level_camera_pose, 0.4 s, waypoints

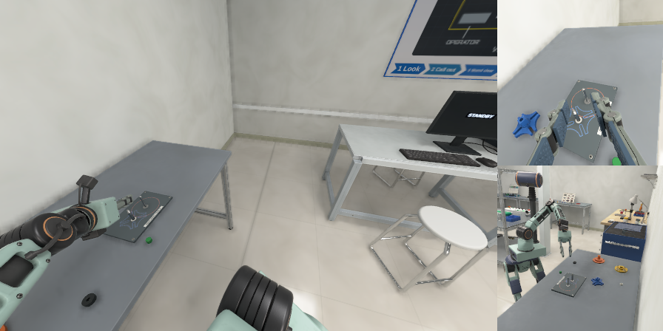R -412 403 360, -28 55 79, 94 1 33, 38. Base. Head -47 36. Camera 583, 0 59 81, 100 0 0
R397601340472555579594501533038 B500500500 E500500

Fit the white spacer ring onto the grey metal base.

R362611342441558557570500572038
